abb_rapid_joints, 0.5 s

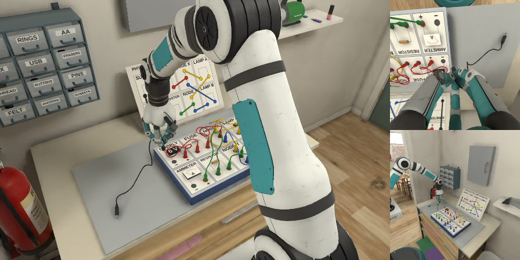R joints 3 32 97 0 51 -37, 620 -24 194, 0 0 -100, 83 55 0, 2, tips 0 -7 146, 12 -4 149, 7 8 148, -5 8 147, -12 -3 148. Torso joints 729. Base. Camera -35 255 811, 66 -41 -63, -52 -85 1
MoveAbsJ [2.6,32.4,97.0,0.4,50.7,-36.5], vmax, fine, tool0;
g_MoveTo 2.4;
Set_thumb [0.0,-7.3,146.2];
Set_index [12.1,-4.0,148.5];
Set_middle [6.9,8.3,147.6];
Set_ring [-4.6,8.2,147.3];
Set_little [-11.8,-3.4,148.0];
Set_torso [728.5];
Set_base [0.0,0.0,0.0];

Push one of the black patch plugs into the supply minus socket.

MoveAbsJ [7.3,40.2,93.6,0.7,46.1,-51.4], vmax, fine, tool0;
g_MoveTo 0.0;
Set_thumb [0.0,-5.7,145.5];
Set_index [6.2,-1.4,145.3];
Set_middle [4.1,4.3,144.6];
Set_ring [-3.7,5.0,145.8];
Set_little [-5.6,-1.8,144.7];
Set_base [-0.1,0.0,0.0];
